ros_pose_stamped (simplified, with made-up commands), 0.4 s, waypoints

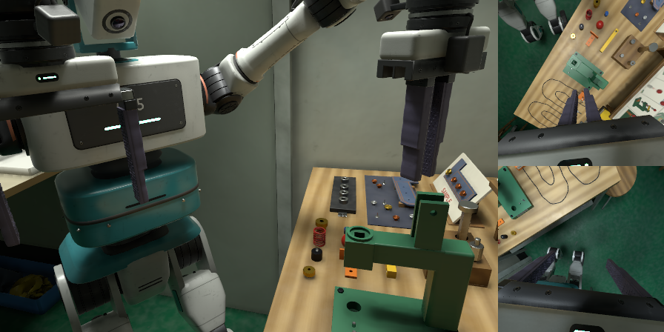R 349 -132 306, 0 0 -100, 0 -100 0, 128. L 543 239 313, 1 -1 -100, 13 99 0, 16. Base. Camera 745 -165 485, -77 53 -37, 58 81 -5
right_pose: {position: {x: 0.3490, y: -0.1325, z: 0.3056}, orientation: {x: -1.000, y: 0.000, z: 0.000, w: 0.002}}
right_gripper: {position: 0.1280}
left_pose: {position: {x: 0.5434, y: 0.2386, z: 0.3129}, orientation: {x: 0.065, y: 0.998, z: -0.003, w: 0.005}}
left_gripper: {position: 0.0159}
base: {forward: 0.0000, left: 0.0000, turn_left: 0.000}

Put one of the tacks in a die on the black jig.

right_pose: {position: {x: 0.3489, y: -0.1326, z: 0.3058}, orientation: {x: -1.000, y: 0.000, z: 0.000, w: 0.001}}
left_pose: {position: {x: 0.4780, y: 0.3784, z: 0.2780}, orientation: {x: 0.118, y: 0.993, z: -0.002, w: 0.001}}
base: {forward: -0.0003, left: 0.0001, turn_left: 0.000}
